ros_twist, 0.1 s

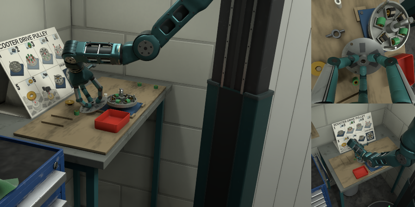R 283 -396 50, -35 17 -92, 27 96 8, 25, tips 0 -21 151, 18 10 151, -18 11 151. Base. Camera 1057 730 594, -66 -66 -37, -72 69 6

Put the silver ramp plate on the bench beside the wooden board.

twist: {linear: {x: 0.000, y: -0.001, z: 0.037}, angular: {x: 0.00, y: 0.00, z: 0.00}}
gripper: {position: 0.010}
thumb: {thumb_x: 0.000, thumb_y: 0.000, thumb_z: 0.000}
index: {index_x: 0.000, index_y: 0.000, index_z: 0.000}
middle: {middle_x: 0.000, middle_y: 0.000, middle_z: 0.000}
cmd_vel: {linear: {x: 0.000, y: 0.000}, angular: {z: 0.00}}
